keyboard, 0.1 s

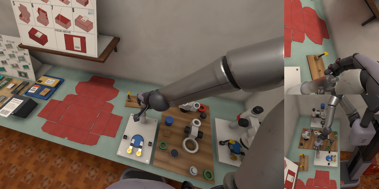R 2 483 283, 0 100 0, -44 0 90, 24, tips 13 21 104, 20 56 105, 5 58 106, -8 35 48. Base. Camera 682, 0 81 59, 100 0 0

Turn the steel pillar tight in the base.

> q12 z11 index 0 2 0 middle 0 2 0 ring 0 0 2
